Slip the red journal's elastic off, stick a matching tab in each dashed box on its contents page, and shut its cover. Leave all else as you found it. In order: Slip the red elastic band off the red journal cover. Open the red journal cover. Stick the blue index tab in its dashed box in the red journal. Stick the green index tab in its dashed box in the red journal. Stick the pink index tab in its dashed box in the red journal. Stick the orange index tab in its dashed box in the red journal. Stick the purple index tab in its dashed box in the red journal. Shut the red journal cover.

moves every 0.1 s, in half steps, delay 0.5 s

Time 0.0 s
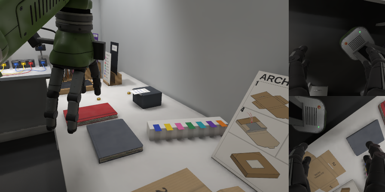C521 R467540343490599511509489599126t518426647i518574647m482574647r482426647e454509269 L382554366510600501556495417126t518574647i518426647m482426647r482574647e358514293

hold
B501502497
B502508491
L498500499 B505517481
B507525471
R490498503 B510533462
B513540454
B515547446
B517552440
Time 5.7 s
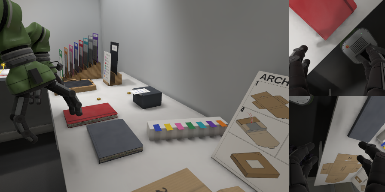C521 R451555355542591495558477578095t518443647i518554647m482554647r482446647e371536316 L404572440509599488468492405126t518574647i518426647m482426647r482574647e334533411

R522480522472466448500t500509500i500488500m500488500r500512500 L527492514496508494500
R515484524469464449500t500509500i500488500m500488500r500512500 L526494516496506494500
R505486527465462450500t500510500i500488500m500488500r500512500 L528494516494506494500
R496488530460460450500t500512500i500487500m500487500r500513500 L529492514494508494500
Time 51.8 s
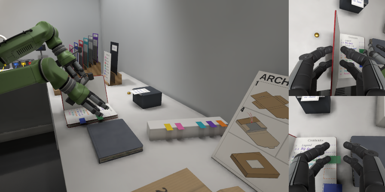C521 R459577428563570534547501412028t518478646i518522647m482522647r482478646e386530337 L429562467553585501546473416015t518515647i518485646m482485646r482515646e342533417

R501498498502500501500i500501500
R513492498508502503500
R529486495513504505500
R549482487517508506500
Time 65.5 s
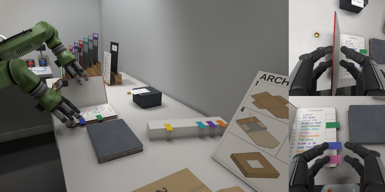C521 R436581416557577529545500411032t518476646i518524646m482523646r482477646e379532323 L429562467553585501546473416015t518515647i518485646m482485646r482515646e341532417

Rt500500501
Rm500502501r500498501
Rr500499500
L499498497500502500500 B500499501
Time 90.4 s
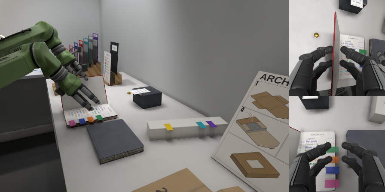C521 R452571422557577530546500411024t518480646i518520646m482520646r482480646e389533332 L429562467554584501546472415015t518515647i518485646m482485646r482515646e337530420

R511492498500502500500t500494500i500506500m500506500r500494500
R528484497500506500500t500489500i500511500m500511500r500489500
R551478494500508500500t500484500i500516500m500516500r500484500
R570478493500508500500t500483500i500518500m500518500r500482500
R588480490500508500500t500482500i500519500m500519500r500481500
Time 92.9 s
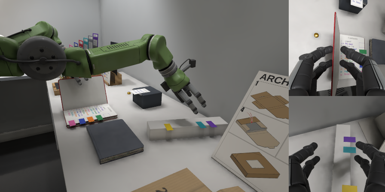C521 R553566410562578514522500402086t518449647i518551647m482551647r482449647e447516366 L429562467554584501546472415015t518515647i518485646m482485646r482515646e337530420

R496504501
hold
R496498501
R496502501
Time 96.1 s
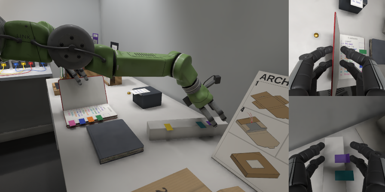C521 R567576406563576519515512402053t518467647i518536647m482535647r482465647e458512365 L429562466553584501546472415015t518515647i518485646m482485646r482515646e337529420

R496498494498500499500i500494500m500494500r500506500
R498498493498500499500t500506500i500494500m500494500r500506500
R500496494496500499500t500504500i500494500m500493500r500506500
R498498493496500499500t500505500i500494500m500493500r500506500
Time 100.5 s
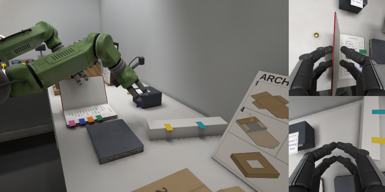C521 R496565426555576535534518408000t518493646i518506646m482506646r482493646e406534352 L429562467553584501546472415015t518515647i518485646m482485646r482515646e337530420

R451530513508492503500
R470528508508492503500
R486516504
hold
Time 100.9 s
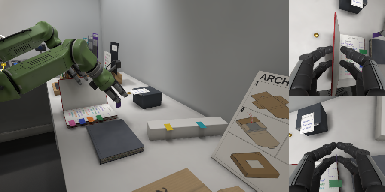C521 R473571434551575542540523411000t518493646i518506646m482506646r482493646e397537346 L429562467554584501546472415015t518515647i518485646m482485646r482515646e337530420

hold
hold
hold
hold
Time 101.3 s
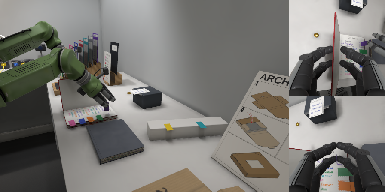C521 R465576437548573548544527414000t518493646i518507646m482506646r482493646e394539342 L429562467554584501546472415015t518515647i518485646m482485646r482515646e337530420

hold
Rt500503499i500496498
hold
R499500497
hold
Rt500502499i500496499e500490500
R501506496496500499500
R505512493493500495500
R506516487489500494500
R508512484486500493500i500496498
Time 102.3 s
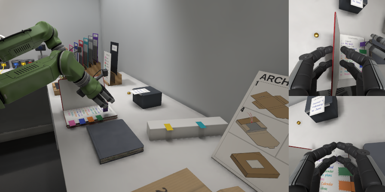C521 R465577437548574548544527415000t518494646i518507646m482506646r482493646e394539342 L429562467554584501546472415015t518515647i518485646m482485646r482515646e337530420

R505514485482500490500t500502499
R503514491481500489500
R500516494482500490500
R499516496486500493500
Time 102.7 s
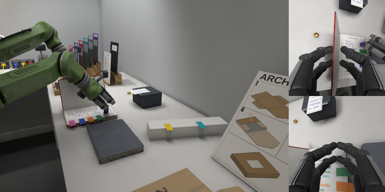C521 R467580435550575544545521413000t518494646i518507646m482506646r482493646e394538342 L429562467553584501546472415015t518515647i518485646m482485646r482515646e337529420

R499512497489500494500
R498508499491500495500
R500514500
R501520498
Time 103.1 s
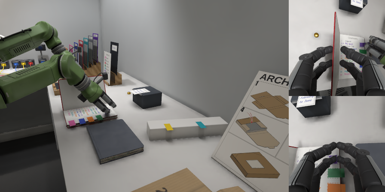C521 R467583433555576534546506411000t518493646i518506646m482506646r482493646e395538344 L429562467553584501546472415015t518515647i518485646m482485646r482515646e337529420

R499516497
R499514496r500503499
hold
hold
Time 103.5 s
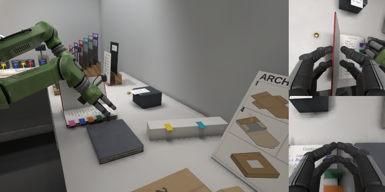C521 R468585433557576530546500411000t518493646i518506646m482506646r482493646e395539346 L429562467554584501546472415015t518515647i518485646m482485646r482515646e337529420

R500512494t500502499
R501514492t500497500i500502500m500501500r500497501
R501514490t500488500i500512500m500511500r500488501
R502514488t500482501i500518501m500518501r500482502
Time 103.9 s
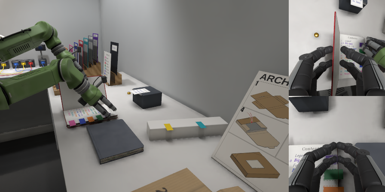C521 R468586433557576530546501411000t518493646i518506646m482507646r482494645e395539346 L429562467554584501546472415015t518515647i518485646m482485646r482515646e337529420

R503512486i500517501m500519501r500481502
R503510486t500492500m500518500r500479503
R503508486i500504500m500518501r500477505
R503508486m500519501r500475506
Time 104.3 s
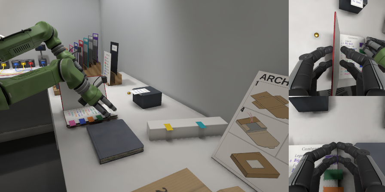C521 R468586432557576530546501411003t518490646i518509646m482508646r482492645e395539346 L429562467554584501546472415015t518515647i518485646m482485646r482515646e337529420

R501508490m500506501r500476506
R501510492m500498500r500478505
R501510492m500497501r500480505
R503510492m500498501
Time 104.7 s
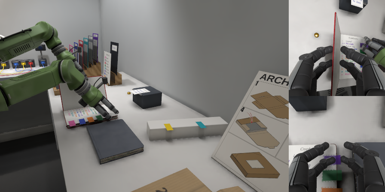C521 R469587431557576530546500411034t518475647i518525647m482523646r482485642e395539345 L429562467554584501546472415015t518515647i518485646m482485646r482515646e337529420

R502506494m500499501r500483505
R502506494
R502504494
R502500494r500490502
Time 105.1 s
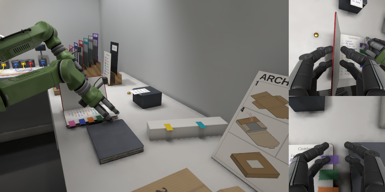C521 R469586429557576530546501411034t518475646i518525647m482526646r482475645e394539344 L429562466554584501546472415015t518515647i518485646m482485646r482515646e337529420

R501496496r500492501
R498490499m500503500r500495501
R492488512r500500501
R486492523m500501500r500510498
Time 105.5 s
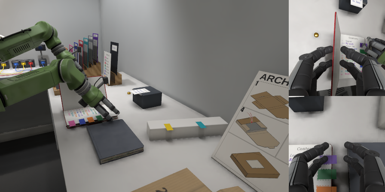C521 R470585428557576530546501411034t518475646i518525647m482523647r482468648e394539343 L429562466554584501546472415015t518515647i518485646m482485646r482515646e337529420

R487504519r500512497
R494512506r500511497
R497516501
R500518500
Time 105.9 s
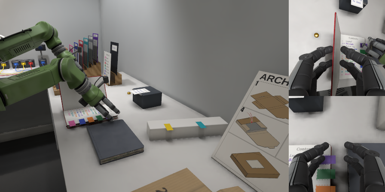C521 R470584429557577530546500411034t518475646i518525647m482525647r482462649e394538344 L429562467553584501546472415015t518515647i518485646m482485646r482515646e337529420

hold
R499512496
R499502496
R499488496t500502500i500497500m500497500r500501501
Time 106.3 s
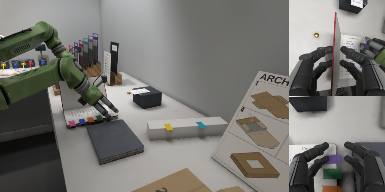C521 R468586432557576530546500411034t518475646i518525647m482525647r482474646e395539345 L429562467554584501546472415015t518515647i518485646m482485646r482515646e337529420

R500464494t500504500i500496500m500496500r500504501
R502442494t500503499i500495498m500495498r500504499
R503432491t500507498i500490497m500490497r500509497
R504434489t500501500i500499500m500498500r500501500
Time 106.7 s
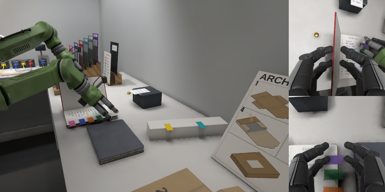C521 R468586432557576530546501411034t518475646i518525647m482525647r482475646e395539345 L429562467554584501546472415015t518515647i518485646m482485646r482515646e337529420

R503456492t500503499i500496499m500496499r500505499
Rt500497502i500504502m500504502r500497502
R500498500t500498501m500503501
hold
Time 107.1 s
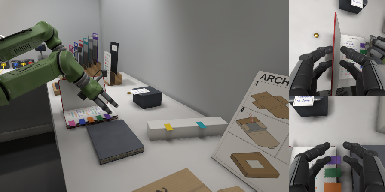C521 R469576431557576530546500411024t518479646i518519645m482520645r482480646e395536345 L429562467554584501546472415015t518515647i518485646m482485646r482515646e337529420

Rt500497500i500504500m500504500r500496500
R503494497497494501500t500492500i500509500m500509500r500491500 L499498496500502500500
R512488496493486502500t500487500i500514500m500514500r500486500 L502498494
R523482493490476503500t500483500i500518500m500517500r500483500 L503498491502504501500
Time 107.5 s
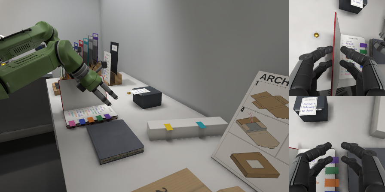C521 R469571430557576530546500411025t518479647i518520646m482520646r482480646e395535345 L429562467553584501546472415015t518515647i518485646m482485646r482515646e337529420

R531480490488468504500t500482500i500519500m500518500r500482500 L505498485508504501500
R539476480485460506500t500485500i500516500m500516500r500485500 L512492470521502501500
R545472469485454506500m500510500r500490500 L518486455535500502500
R546474459486452504500 L521484446542502500500
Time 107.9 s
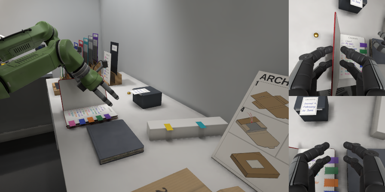C521 R471569429554578531552498415044t518469647i518529647m482530647r482470647e396535346 L430562466553585501545472415015t518515647i518485646m482485646r482515646e337529420

R547476455489450502500 L522484444542508495500t500503500i500497500m500497500r500503500
R545478450491450501500 L523490445536520493500t500508500i500492500m500491500r500509500
R542480447494450500500 L527498448530530493500t500512500i500488500m500487500r500513500
R536484451496454501500 L528506448525534496500
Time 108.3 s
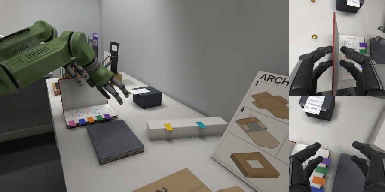C521 R478565426542583536573493432077t518453647i518546647m482546647r482454647e400532348 L432560461553584512544485411015t518515647i518485646m482485646r482515646e335530416

R532488458496460501500 L530512449523538502500
R524492468498470499500 L530518449521538505500i500497500
R518494479500480500500 L530526451521538507500
R508496490 L526534454521536507500
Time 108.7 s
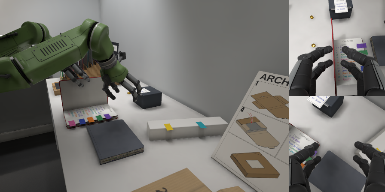C521 R487561416527586544592490463080t518452647i518548647m482547647r482453647e408529349 L438558450559576527532509406028t518522647i518479646m482479646r482522646e330534412

R501496496 L525536458519534507500
L522542461515528505500
L518544466511522504500
L514546473508514501500
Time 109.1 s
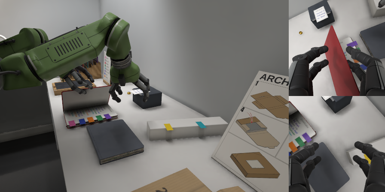C521 R493559408515587548599490487080t518452647i518548647m482547647r482453647e415526349 L446563437563574522501528404039t518528647i518472646m482472646r482528646e332536411

L510548476
L507546479500502500500
L506538483
L505526487
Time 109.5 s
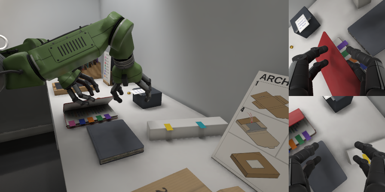C521 R493559408515587548599490487080t518452647i518548647m482547647r482453647e416526349 L450571430564574518483537409039t518528647i518472646m482472646r482528646e334538411

L503518491
L503508491
L502502488
L502500488
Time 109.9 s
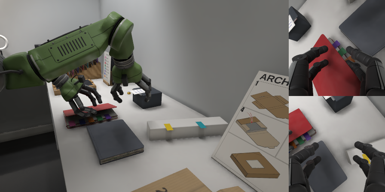C521 R493559408515587548599490486080t518452647i518548647m482547647r482453647e416526349 L453581426565574518480538410039t518528647i518472646m482472646r482529646e335540410

L503498491
hold
hold
hold
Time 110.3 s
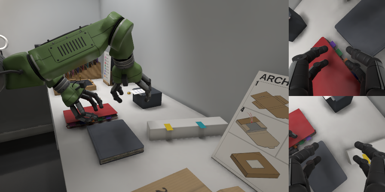C521 R493559408515587548599490486080t518452647i518548647m482547647r482453647e416526349 L454584423565574517480538410039t518528647i518472646m482472646r482528646e336541410

hold
hold
R496498501
L496498501
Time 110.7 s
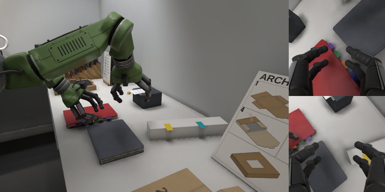C521 R493559408515587548599490486080t518452647i518548647m482547647r482453647e416526349 L454583422565574517480538410039t518528647i518472646m482472646r482528646e337541410

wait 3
L500480500498500499500t500506500i500494500m500495500r500505500
L499460502496498501500t500511500i500489500m500489500r500510500
L499440510492496499500t500516500i500484500m500484500r500516500
L493428525490496499500t500515500i500484500m500484500r500516500
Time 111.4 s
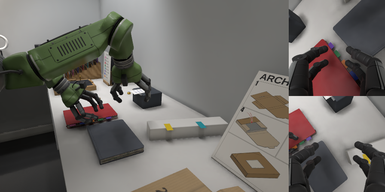C521 R493559408515587548599490486080t518452647i518548647m482547647r482453647e416526349 L454583422565574517480538410039t518528647i518472646m482472646r482528646e336541410

L487422549487496500500
L481426567487494502500
L479440573489494501500
L480456571492496499500
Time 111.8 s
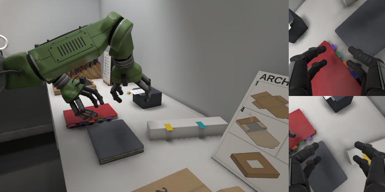C521 R493559408515587548599490486080t518452647i518548647m482547647r482453647e416526349 L454576423564575516482535408058t518538647i518463647m482463646r482537647e337539410

L481472555496498501500
L484482539497498501500
R498498499 L492490518
hold
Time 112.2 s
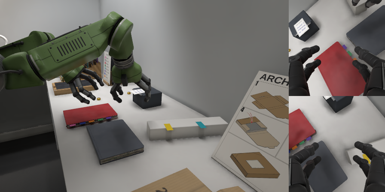C521 R493559408515587548599490486080t518452647i518548647m482547647r482453647e416526349 L451561436564576511485527405079t518547647i518453647m482453646r482547646e338535413

L498498499
L498500499
hold
hold
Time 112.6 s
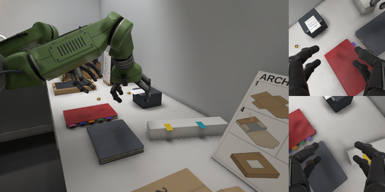C521 R493559408515587548599490486080t518452647i518548647m482547647r482453647e416526349 L448557445564577510486524404079t518547647i518452647m482453646r482548646e339533415

hold
hold
hold
hold
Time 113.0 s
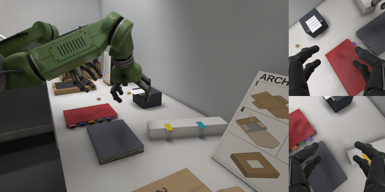C521 R493559408515587548599490486080t518452647i518548647m482547647r482453647e416526349 L448557445563577510486524404079t518547647i518452647m482453646r482548646e339533415

hold
hold
hold
hold
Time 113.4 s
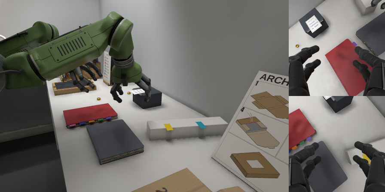C521 R493559408515587548599490486080t518452647i518548647m482547647r482453647e416526349 L448557445563577510486524404079t518547647i518452647m482453646r482548646e339533415

done
